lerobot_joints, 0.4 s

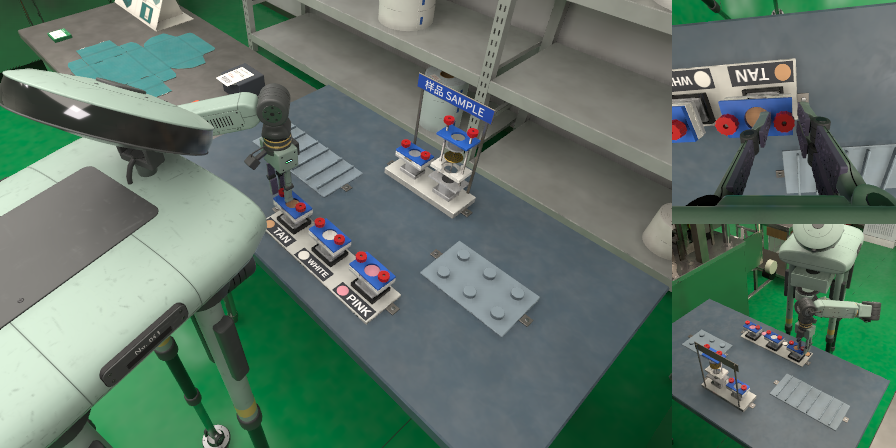R joints -85 103 59 132 59 103 143, 512 80 95, 0 0 -100, 29 96 0, 33. Torso joints 577. Base. Camera -110 -538 899, 55 40 -73, 59 -81 0
{"j1.pos": -85.5, "j2.pos": 103.0, "j3.pos": 59.0, "j4.pos": 132.2, "j5.pos": 58.8, "j6.pos": 102.8, "j7.pos": 142.9, "grip.pos": 28, "t1.pos": 576.8, "forward.pos": 0.0, "left.pos": 0.0, "turn_left.pos": 0.0}

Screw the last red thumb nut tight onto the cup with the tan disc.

{"j1.pos": -85.5, "j2.pos": 103.2, "j3.pos": 59.1, "j4.pos": 132.2, "j5.pos": 58.7, "j6.pos": 102.4, "j7.pos": 141.4, "grip.pos": 13, "t1.pos": 576.8, "forward.pos": 0.0, "left.pos": 0.0, "turn_left.pos": 0.0}
